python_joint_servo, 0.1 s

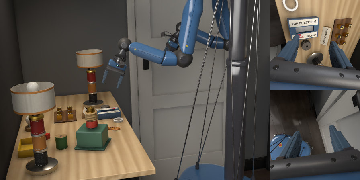R joints -10 -24 140 0 -86 157, 374 -164 244, 49 9 -87, 49 -85 19, 68. L joints 20 3 109 -4 -89 -85, 496 385 195, 34 20 -92, 83 40 39, 72. Torso joints 816. Base. Camera -395 2027 659, 40 -88 -26, -91 -40 -4
right.servo_j([-0.170, -0.423, 2.442, 0.005, -1.497, 2.742])
right.gripper.move(0.068)
left.servo_j([0.353, 0.044, 1.901, -0.067, -1.547, -1.480])
left.gripper.move(0.072)
torso.move(0.816)
base.move(0.000, 0.000, 0.000)

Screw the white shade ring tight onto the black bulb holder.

right.servo_j([-0.171, -0.423, 2.441, 0.004, -1.497, 2.743])
left.servo_j([0.421, -0.004, 1.817, -0.035, -1.451, -1.313])
